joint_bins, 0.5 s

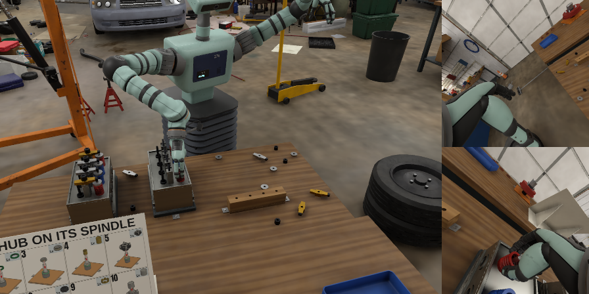R joints 96 84 -103 98 -137 66 -112, 570 -428 144, 1 0 -100, 81 -59 0, 26, tips 12 19 105, 18 56 106, 4 59 105. L joints 128 88 -66 92 142 -124 79, 458 316 536, 0 0 -100, -100 0 0, 81, tips 13 10 103, 18 -89 104, 3 -90 105. Torso joints 216. Base. Camera 1416 -851 834, -69 48 -53, 57 82 -1

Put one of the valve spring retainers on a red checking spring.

130 129 128 128 129 129 126 121 129 125 128 128 132 128 128 130 128 128 128 128 128 128 128 128 255 128 128 128 128 128 128 128 128 128 128 128 128 128
